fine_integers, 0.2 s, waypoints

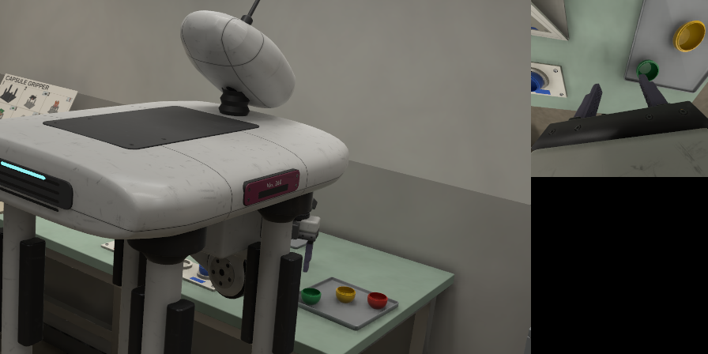R 595 110 950, 0 0 -100, 37 -93 0, 66. Base. Camera -848 -763 1610, 80 54 -26, 58 -81 10
59497,11047,94982,-30793,-5982,-5,6611,0,0,0

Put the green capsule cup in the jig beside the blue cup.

60531,6773,93782,-30916,-5309,-7,6611,-1,15,0
